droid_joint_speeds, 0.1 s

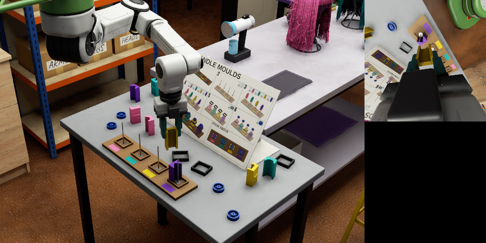R joints -32 83 106 134 -74 -83 13, 557 -146 1066, 0 0 -100, -89 45 0, 37. Torso joints 592. Base. Camera -291 -1131 1944, 57 62 -54, 74 -67 0

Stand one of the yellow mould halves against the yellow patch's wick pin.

[-0.88, 0.04, 0.12, 0.21, 0.09, 0.05, -0.38, 1.00, 0.001, 0.000, 0.000, 0.00]
